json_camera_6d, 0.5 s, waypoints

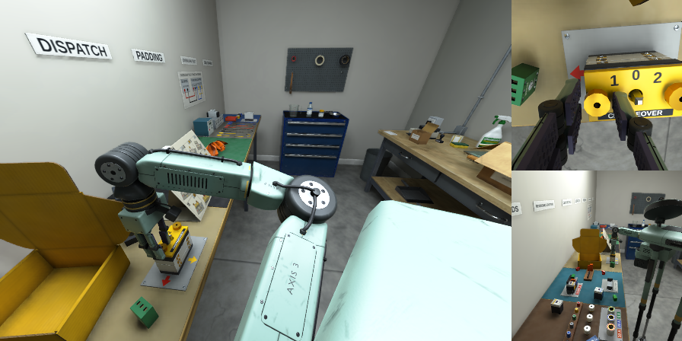R -254 199 462, 0 87 50, 18 -49 85, 31. Base. Camera 524, 0 -87 -50
{"arm": {"position": [-0.254, 0.199, 0.462], "rotation": [-0.984, -0.091, 0.156, 0.180, -0.492, 0.852], "gripper": 0.031}, "base": [0.000, 0.000, 0.000]}

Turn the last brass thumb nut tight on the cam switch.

{"arm": {"position": [-0.253, 0.199, 0.462], "rotation": [-0.663, 0.372, -0.649, -0.748, -0.332, 0.574], "gripper": 0.031}, "base": [0.000, 0.000, 0.000]}
